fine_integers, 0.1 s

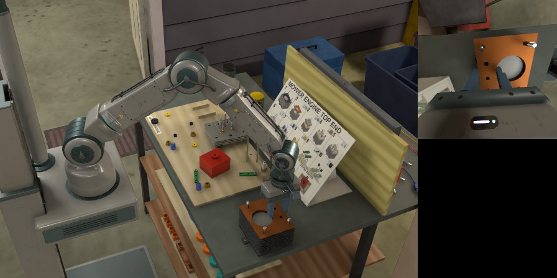R 566 -275 807, 0 0 -100, -100 -2 0, 40. Base. Camera -26 -1170 1926, 29 72 -62, 93 -38 0
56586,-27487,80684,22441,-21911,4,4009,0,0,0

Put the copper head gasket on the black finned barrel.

56555,-27559,80135,22430,-21904,11,3414,-15,0,-1
